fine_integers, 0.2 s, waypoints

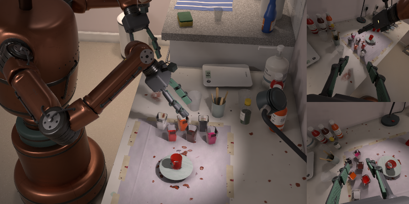R 745 -276 174, 61 -4 -79, -5 -100 1, 62. L 578 -53 226, 43 -57 -70, -79 -61 1, 69. Camera 835 -1296 1073, -15 74 -65, 99 16 -4
74484,-27591,17353,29498,-749,10052,6213,57790,-5265,22597,23426,-11514,9859,6880

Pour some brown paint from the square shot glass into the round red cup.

74461,-27621,14899,29511,-757,10030,6212,57775,-5291,20157,23428,-11533,9848,6882
